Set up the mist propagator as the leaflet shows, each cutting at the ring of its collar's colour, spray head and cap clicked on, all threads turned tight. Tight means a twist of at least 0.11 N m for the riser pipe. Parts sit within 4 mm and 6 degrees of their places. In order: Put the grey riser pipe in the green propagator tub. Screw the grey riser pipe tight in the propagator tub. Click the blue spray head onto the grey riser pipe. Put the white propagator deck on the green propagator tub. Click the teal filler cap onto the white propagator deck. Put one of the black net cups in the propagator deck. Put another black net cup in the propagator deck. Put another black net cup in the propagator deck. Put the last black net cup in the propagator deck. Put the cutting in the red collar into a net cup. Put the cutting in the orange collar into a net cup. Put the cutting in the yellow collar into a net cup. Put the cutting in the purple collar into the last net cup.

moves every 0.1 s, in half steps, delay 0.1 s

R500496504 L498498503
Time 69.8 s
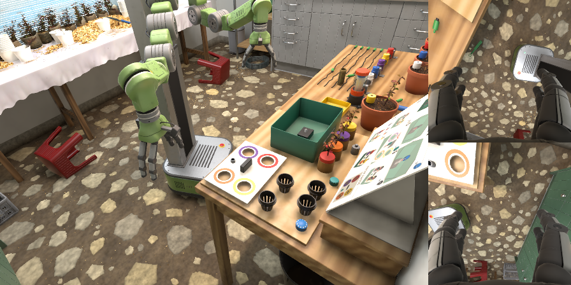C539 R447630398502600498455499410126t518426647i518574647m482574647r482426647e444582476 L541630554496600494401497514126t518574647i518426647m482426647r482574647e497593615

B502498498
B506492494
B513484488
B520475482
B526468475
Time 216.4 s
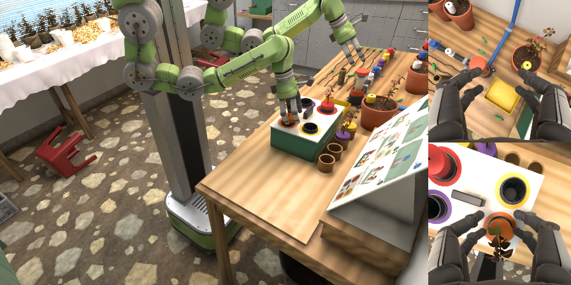C539 R558639451525596491466500406054t519464646i518534647m482535646r482464647e468601460 L630613506553584487476500403061t519539647i518461647m482461647r482539647e530597531

R497490500t500498500i500503500m500502500 L495500491501504502500t500497500i500503500m500503500r500497500
R497452500i500502500 L487504453502518509500t500496499i500506499m500506499r500494499
R496410498 L476510413506534516500t500498500i500502500m500502500r500498500
R496382495 L470516387508544519500t500495499i500507499m500507499r500493499
R491384484500504500500e528454492 L468518378511548519500t500500501i500499500m500499500r500501500e520486478
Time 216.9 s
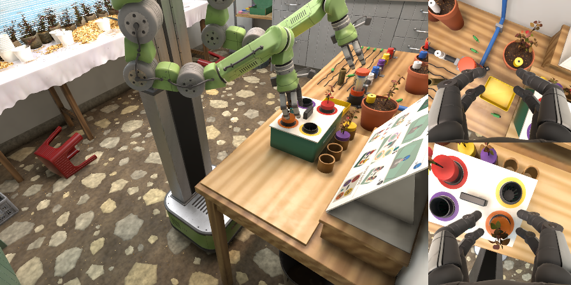C539 R558629451525596491466500406061t519461646i518539647m482539646r482461647e470597460 L627615497546587482464500407055t519536646i518465646m482465646r482535646e533595528

R475418445500510497500e513486481 L467520376512548521500e542468447
R458458407498516494500e487508475 L468524378514548520500m500497501
R448488385496520493500 L470536384514544517500t500501500
R444498380496522493500 L472554398513538513500
R445502382495522494500 L477574423511530509500
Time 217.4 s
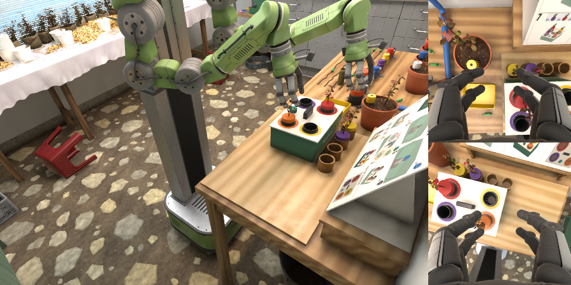C539 R551611434528595487456501410062t519461646i518539647m482539646r482461647e469593456 L619622465521596480429500430055t519536647i518465646m482464647r482535646e543587514

R445502382495522494500 L483588446506522508500
R446504383495522494500 L491586471503512503500
R448504382493522495500 L497574490500506500500
R449502383492522494500 L498542501
R448502382492522494500 L497514503
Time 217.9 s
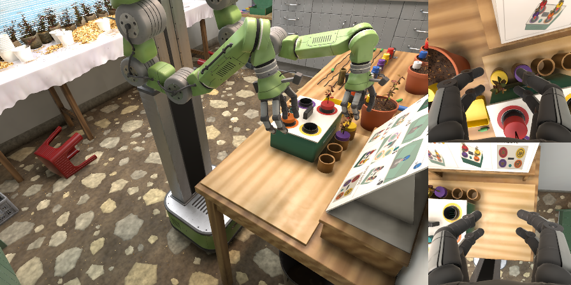C539 R537612403530593478440501420062t519461646i518539647m482539646r482461647e463597448 L616643452512598484418500443056t519536647i518465646m482464647r482535646e546590507

R448502385492522494500 L498500501
R448502385492522494500
R449500383492522494500
R449500383491522495500 L498498501500498500500
R449502383491522495500
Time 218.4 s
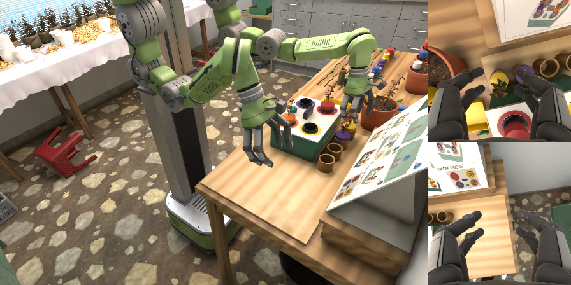C539 R524613371531589467425501433062t519461646i518539647m482539646r482461647e461600439 L616645452512598483418500443056t519536647i518465646m482464647r482535646e545592507

R449502383491522495500 L498498501500500500500
R449502383491522495500
R453500391492522496500
R460500406492518496500
R469500429492514496500
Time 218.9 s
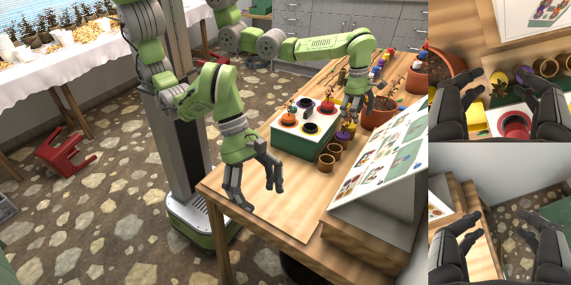C539 R511613340526586456414500449062t519461646i518539647m482539646r482461647e461599426 L616645452512598483418500443056t519536647i518465646m482464647r482535646e545592507

R482500463
L498498504
hold
hold
hold
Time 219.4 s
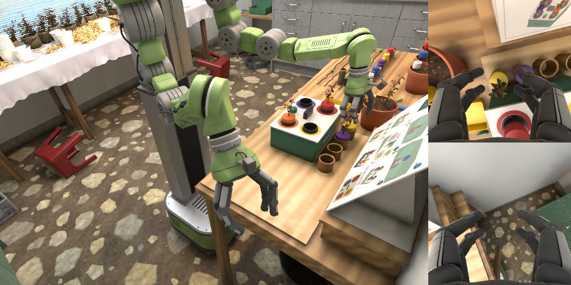C539 R507614330525584452411500455062t519461646i518539647m482539646r482461647e460598421 L616645452512598483418500443056t519536647i518465646m482464647r482535646e545592507

R501498502
R501498502
R503498503 L501498502
hold
hold
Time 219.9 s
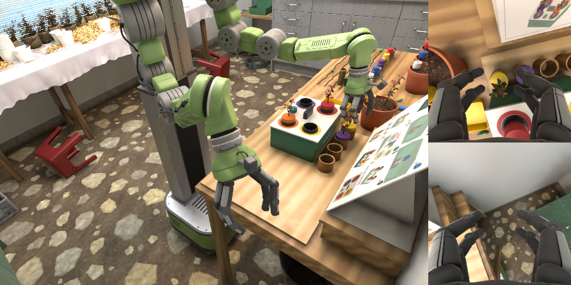C539 R507614330525584451411500454062t519461646i518539647m482539646r482461647e461598421 L616645452512598483418500443056t519536647i518465646m482464647r482535646e546592507

L498500504
hold
hold
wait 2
L498514504495496497500
L498530504491492495500
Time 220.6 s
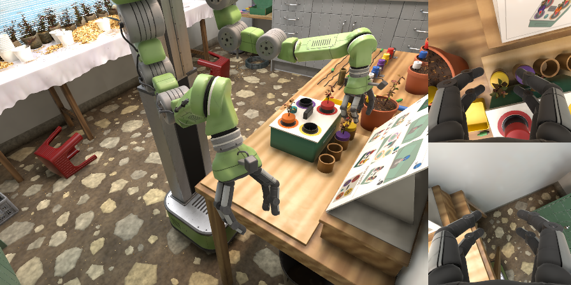C539 R507614330525584451411500455062t519461646i518539647m482539646r482461647e461598421 L616645452512598483418500443056t519536647i518465646m482464647r482535646e546592507

L498542504493494495500
L500546503
L498542501
L498530501
L498514501
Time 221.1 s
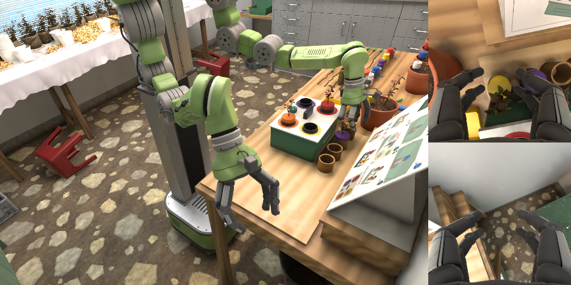C539 R507613330525584451411500454062t519461646i518539647m482539646r482461647e461598421 L616656452515597480420500440056t519536647i518465646m482464647r482535646e543598509

L498504504
hold
hold
L498498501t500497500i500502501m500503500r500498501
L498498501500498500500t500491500i500508501m500509500r500492501
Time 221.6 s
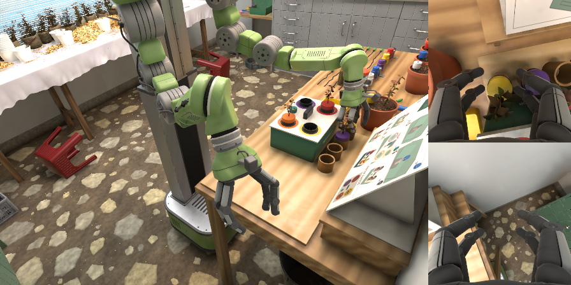C539 R507613330525584451411500455062t519461646i518539647m482539646r482461647e461598421 L616657452515597480420500440056t519536647i518465646m482464647r482535646e543599510

Lt500488500i500512500m500512500r500488500
Lt500488500i500512500m500512500r500488500
Lt500500499i500502499m500503499r500497499
L498492501t500500498i500504498m500508497r500492497
L498458501t500497498i500507497m500513496r500487496
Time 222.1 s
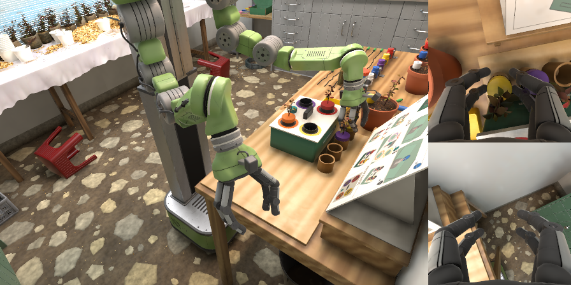C539 R507613330525584451411500455062t519461646i518539647m482539646r482461647e461598421 L616657452516597480421500439033t519525646i518476646m482470647r482530647e543599510

L498418501m500514496
L489394499
L472392492
L438414479
L406442466
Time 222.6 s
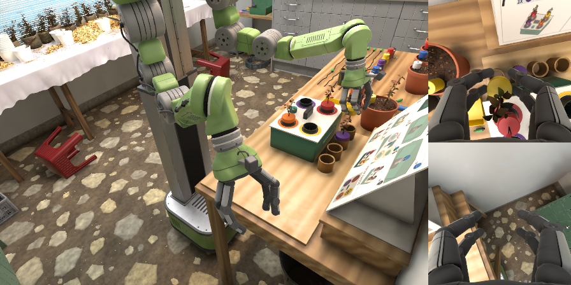C539 R507613330525584451411500455062t519461646i518539647m482539646r482461647e461598421 L612635451516596479421500439022t519521645i518483644m482471646r482530647e542592509

L390460459
L387464459
L386464460
L390470462
Re502502499 L409500469e462502501
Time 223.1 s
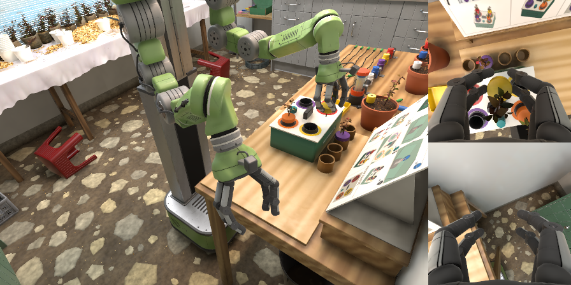C539 R507614330525584451411500455062t519461646i518539647m482539646r482461647e461598421 L584625440516596480421501439022t519521645i518483644m482471646r482530647e529592509

L434534477e470516504
L464558488m500513497e481526508
L487562497498502501500
L500552503
L501534504
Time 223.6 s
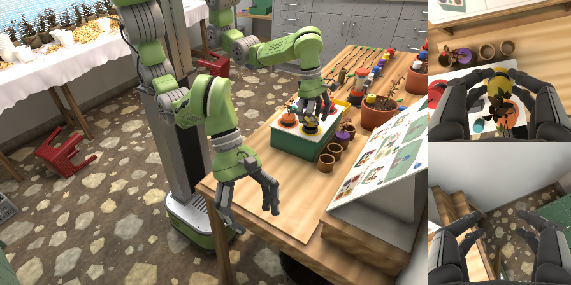C539 R507614330525584451411500455062t519461646i518539647m482539646r482461647e461599421 L572635436516597480420500440022t519521645i518483644m482471647r482530647e521596510

L498516504
hold
hold
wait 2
Li500499500m500512497
L501500502500498500500t500505500i500494501m500507498r500493498
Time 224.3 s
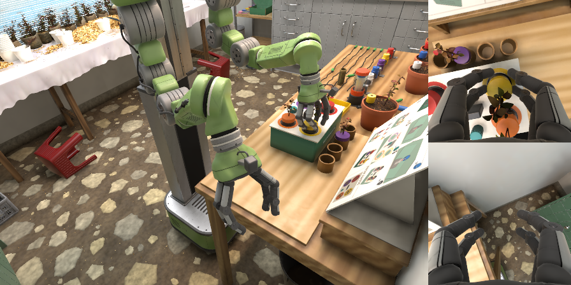C539 R507614330525584451411500455062t519461646i518539647m482539646r482461647e461599421 L572639436516597479420500440022t519521645i518483644m482471647r482530647e521598511

Lt500512502i500485503m500497500r500502500
L498498501t500516502i500481503m500492500r500508500
Lm500491500r500508500
Li500492500r500507500
Lm500497500r500503500
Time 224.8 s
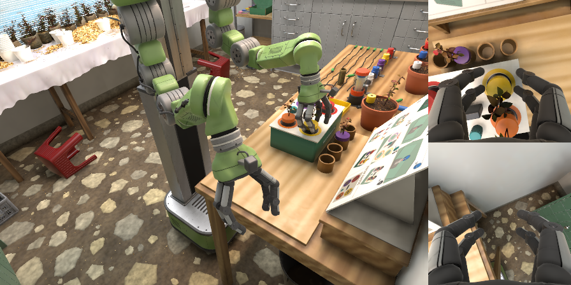C539 R507614330525584451411500455062t519461646i518539647m482539646r482461647e461599421 L572639436516597479421500439056t519537647i518464647m482463647r482536647e521598511

L500490503t500501500i500498500
L500452503t500501500
L501414504
L501388504e516454479
L511390504500498500500e522458474
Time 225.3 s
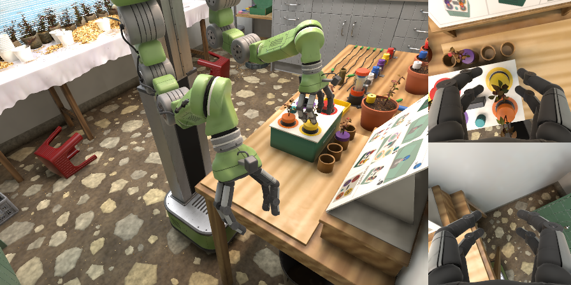C539 R507614330525584451411500455062t519461646i518539647m482539646r482461647e461599421 L573627436516597479421500439060t519538647i518462647m482462646r482538646e522594510

L550432507497490497500e533474477
R500500503e502498499 L590482514495482497500e543494482
Re498494501 L611518517493480495500e548510489
L612534516492480494500
L598552514495480494500
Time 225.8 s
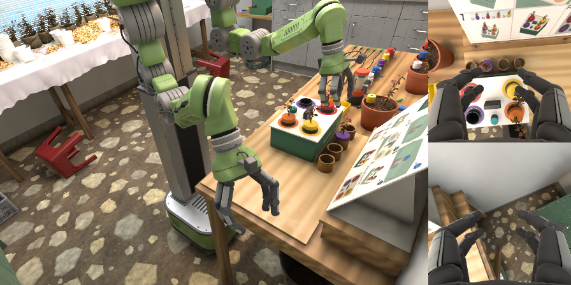C539 R507614330525584451411500454062t519461646i518539647m482539646r482461647e461598421 L592617438521595478428500430060t519538647i518462647m482462646r482538646e531589505

L574566514495484494500
L540582508
L514590504
L500586503
L497570503
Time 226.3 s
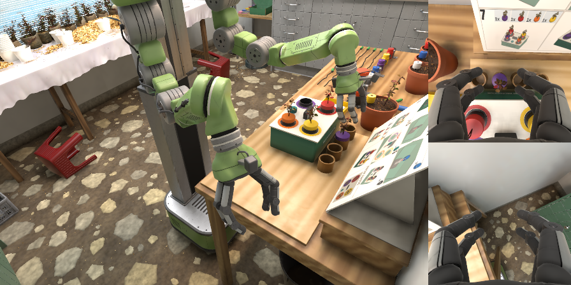C539 R507614330525584451411500454062t519461646i518539647m482539646r482461647e460598421 L605637440525594478435500424060t519538647i518462647m482462646r482538646e536597505

L497540503
hold
hold
hold
hold
hold
